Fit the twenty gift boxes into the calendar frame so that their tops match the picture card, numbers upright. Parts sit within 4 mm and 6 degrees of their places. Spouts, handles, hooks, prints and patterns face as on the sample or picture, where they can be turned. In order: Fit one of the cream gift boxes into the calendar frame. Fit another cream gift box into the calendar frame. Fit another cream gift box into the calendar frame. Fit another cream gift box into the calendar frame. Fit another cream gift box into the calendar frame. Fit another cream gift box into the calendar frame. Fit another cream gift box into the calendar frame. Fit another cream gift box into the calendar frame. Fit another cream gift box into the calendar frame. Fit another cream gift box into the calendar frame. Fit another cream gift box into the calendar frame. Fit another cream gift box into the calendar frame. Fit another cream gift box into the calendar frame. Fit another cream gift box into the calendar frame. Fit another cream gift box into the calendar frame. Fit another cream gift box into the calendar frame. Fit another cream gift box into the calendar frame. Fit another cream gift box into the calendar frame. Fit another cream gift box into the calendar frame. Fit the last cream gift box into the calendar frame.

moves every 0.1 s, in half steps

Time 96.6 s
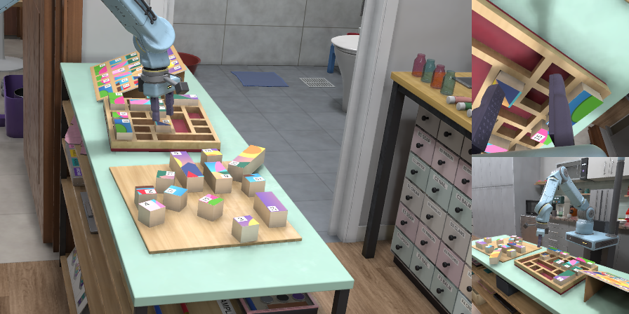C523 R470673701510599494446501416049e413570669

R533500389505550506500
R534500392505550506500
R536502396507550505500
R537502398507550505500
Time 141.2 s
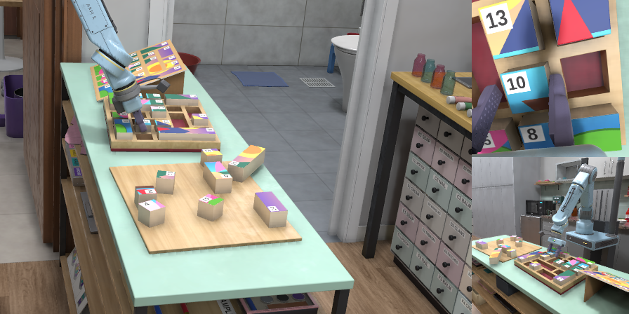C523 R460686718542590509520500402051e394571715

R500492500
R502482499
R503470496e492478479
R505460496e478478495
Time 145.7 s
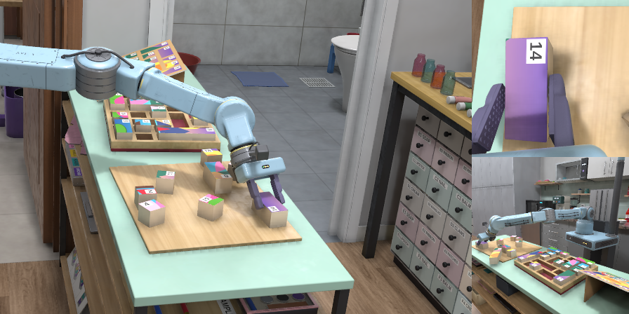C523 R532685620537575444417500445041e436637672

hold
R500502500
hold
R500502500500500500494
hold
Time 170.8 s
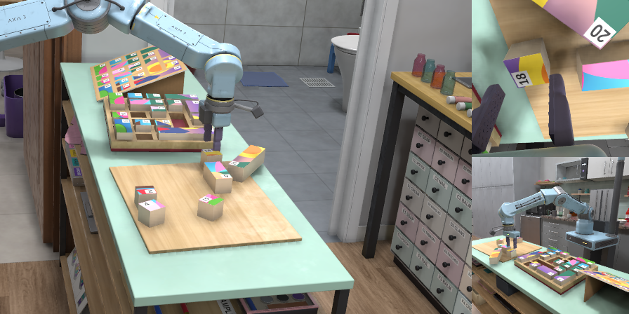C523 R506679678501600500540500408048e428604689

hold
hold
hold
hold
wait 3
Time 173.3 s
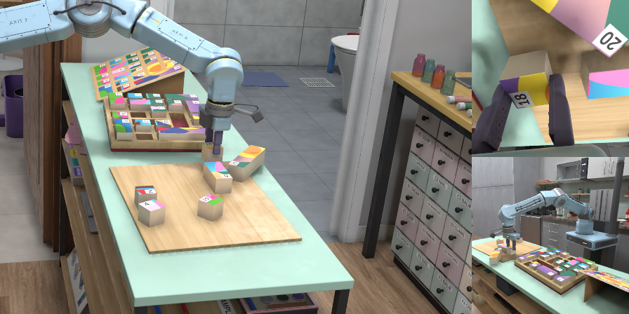C523 R506679680500600500540500409038e429607690

R497438508500508500500
R497452517500516500500
R492474533500532500500
R486490549500550500500
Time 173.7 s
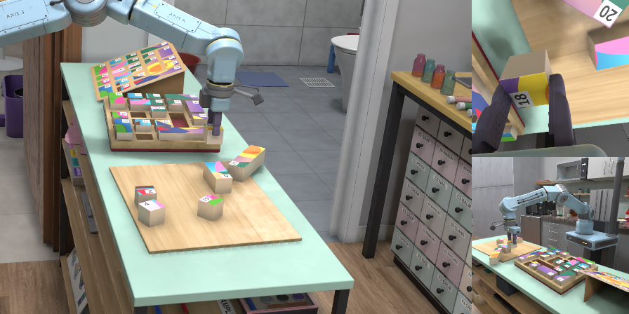C523 R504671685500600500523500403038e426601692

R484498563500562500500
R483500570500570500500
R480500572502574499500
R480500572502576499500
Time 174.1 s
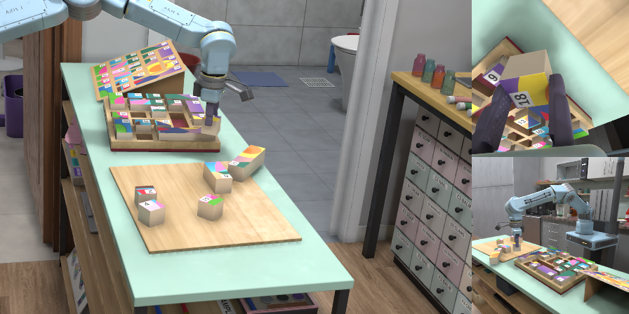C523 R500671700500600501471501404038e422600702

R481500571500574500500
R482500573500574500500
R482500573500574500500
R483500570500574500500
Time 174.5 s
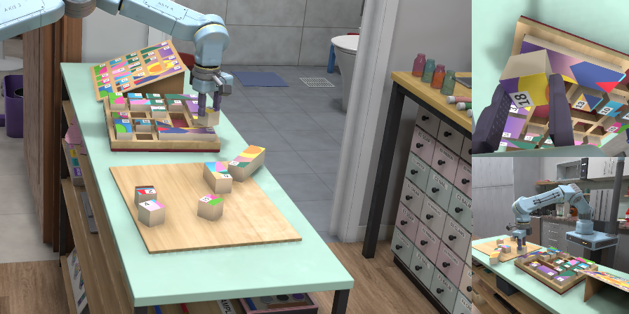C523 R496671716500600500424500435038e417601711

R483500566500570500500
R483502562500566500500
R486510549500552500500
R491520536500536500500
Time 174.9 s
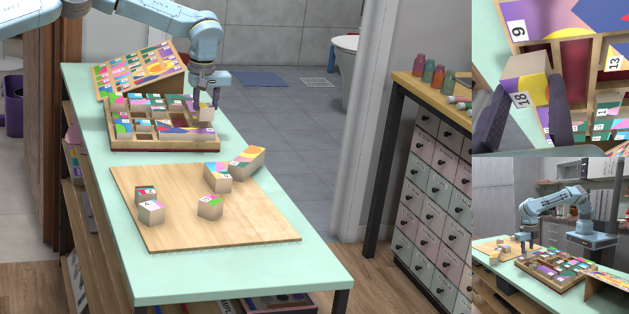C523 R493672728500600500404500473038e414603718

R497530517500520500500
R499536507
R500528500
R500516500
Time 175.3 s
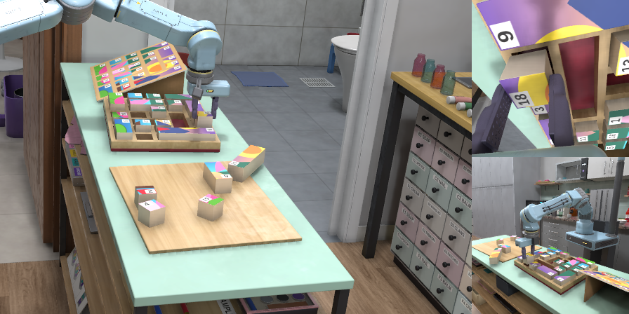C523 R493679729500600500402500479038e414607720

R500506500
hold
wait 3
R499500503
R500502504
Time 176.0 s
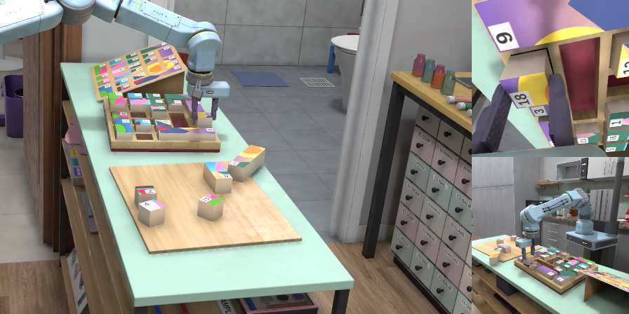C523 R492679729500600500402500479038e414608720

R499504503
R500504500
R500506500
R500508500
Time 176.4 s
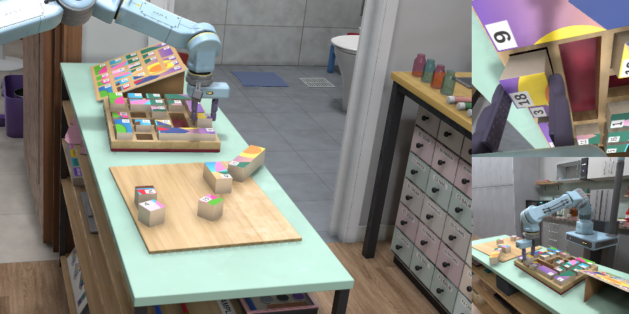C523 R492680730500600500402500479038e414608720

R500510500
R500510500
R500510500
R500510500
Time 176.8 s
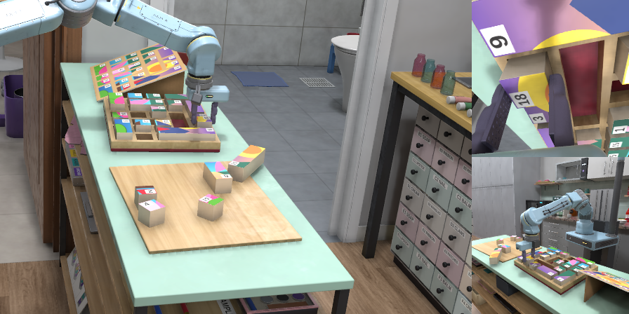C523 R492682730500600500402500479038e414610721

R500510500
R500510500
R500510500
R500508500499502498510
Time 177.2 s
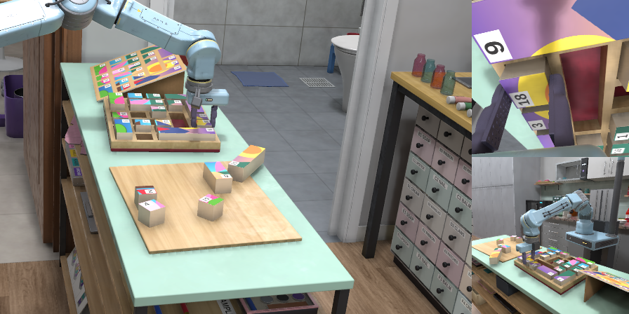C523 R492685730500600500402500479038e415611721

hold
R500500500500500500500
hold
hold
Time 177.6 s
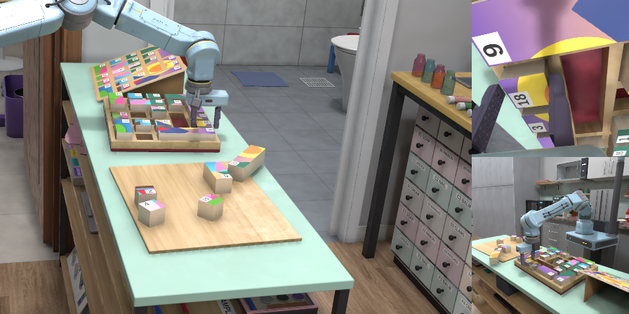C523 R492685730501600500402501479048e414611721

hold
R500492500
R500482500
R500462496500502500500
R504446489503504501500
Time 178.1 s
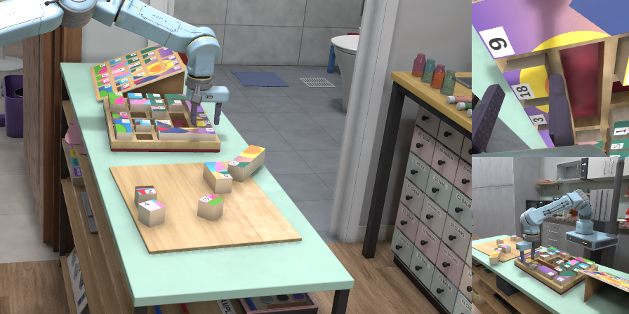C523 R493681729501600500402501480048e414609721

R513452467505512502500
R523468447507520501500
R535484425512526501500
R542492413513532500500
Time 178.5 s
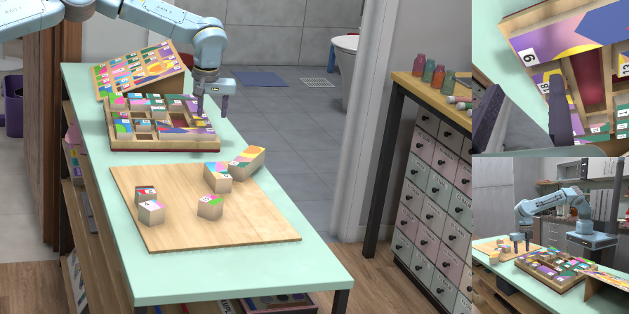C523 R497673719500600506400501493048e418604712

R550500402515536499500
R551502404515536499500
R556500404514536497500
R557500406513534496500
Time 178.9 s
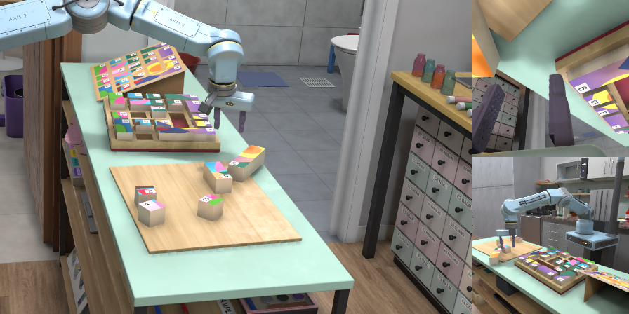C523 R509673698504599516402501521048e427607695

R550504416512530497500
R543510428510524497500
R528518457505514497500
R515524480504508498500
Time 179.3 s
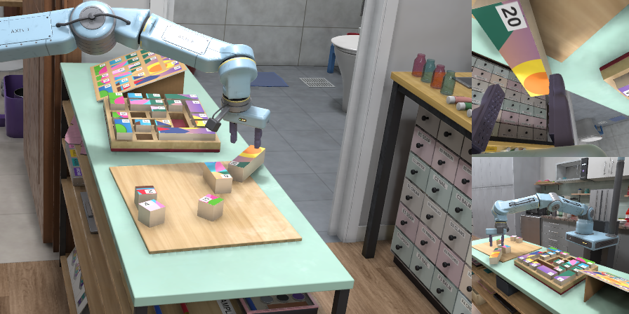C523 R518675683509597522407501538048e433614680

R505520496
R501514497
hold
hold
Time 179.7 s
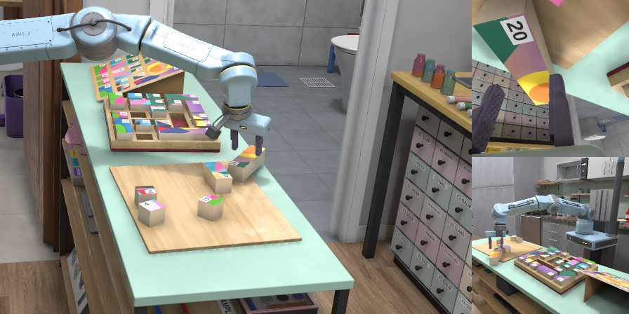C523 R519678682510597523408500539048e434616679

hold
R502506504498500501500
R501516506
R500524504
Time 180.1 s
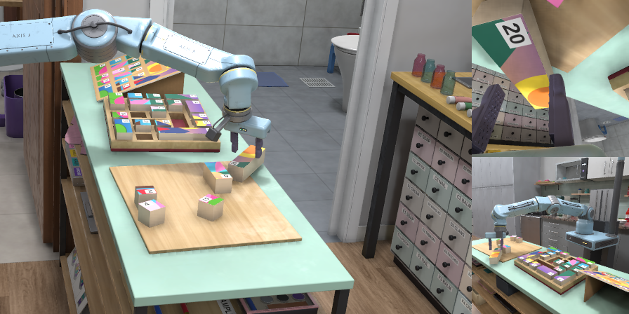C523 R519681683510597522408500539048e434618680

R501526502
R504524498
R505520497500498500492
R504510498
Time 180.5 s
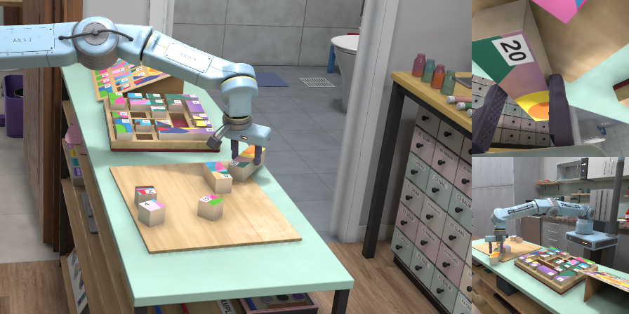C523 R520685682509597522408500538042e435622679

R502506499500500500489
hold
hold
hold
R500502500500500500494
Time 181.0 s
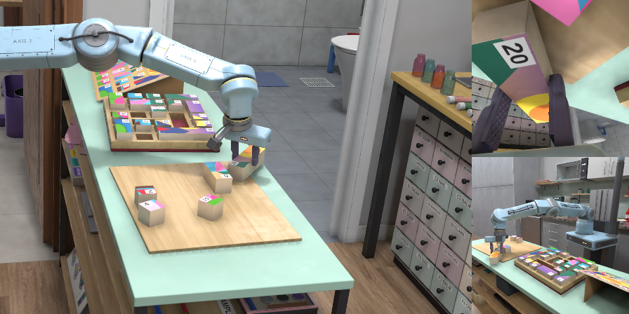C523 R520685682510597522408500538039e435622678

R500500500
R502498499
R500492500
R500480500
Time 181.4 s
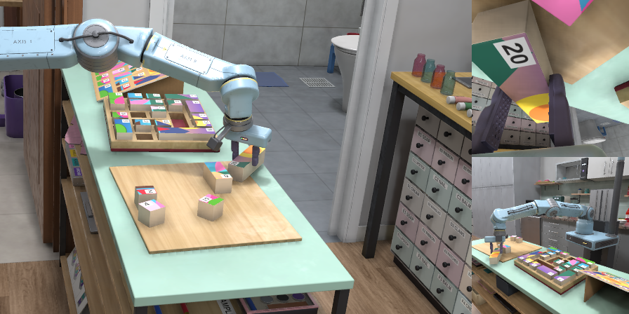C523 R520685682509597522408500538039e435622678

R500456500
R500438500
R496436506500494500500
R489450514500484500500
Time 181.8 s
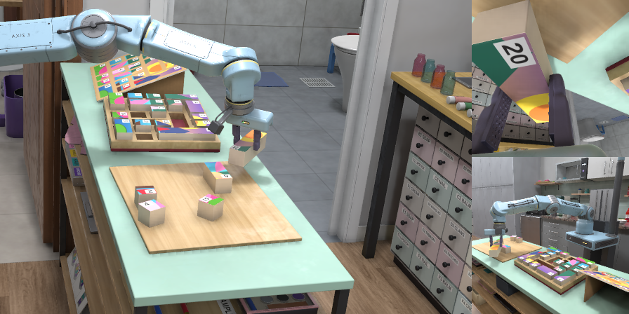C523 R519674683509597522407500537039e434617678

R478474528500470500500
R467488543500454500500
R459496553500440500500
R455498553500434500500
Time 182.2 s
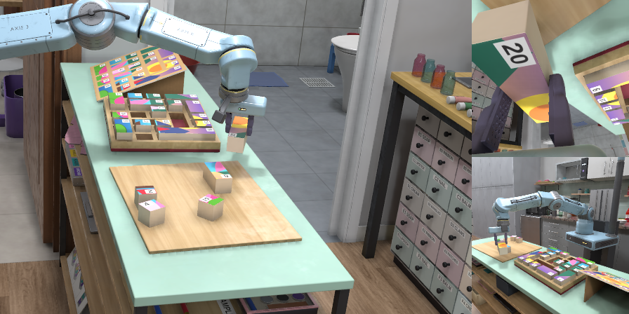C523 R513671691501597523400500505039e431611684

R451498550502432499500
R450498549502432499500
R453498545500432500500
R456498542500432500500
